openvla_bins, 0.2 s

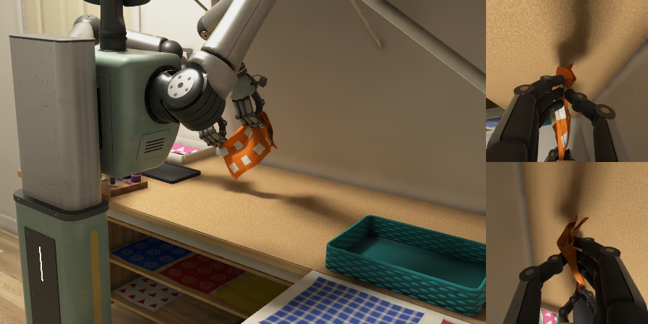R 44 -127 1655, 39 85 36, -55 53 -65, 0, tips 0 -3 141, 23 13 147, 0 12 149, -23 13 147. L -69 -74 1761, 49 86 16, 54 -44 72, 0, tips 0 5 142, 23 -12 146, 0 -12 147, -23 -11 146. Base. Camera 1373, 3 -96 -28

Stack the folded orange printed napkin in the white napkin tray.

124 125 124 119 130 123 0 128 128 128 128 128 128 128 128 128 128 128 128 129 135 123 113 134 119 0 128 128 128 128 128 128 128 128 128 128 128 128 128 128 128
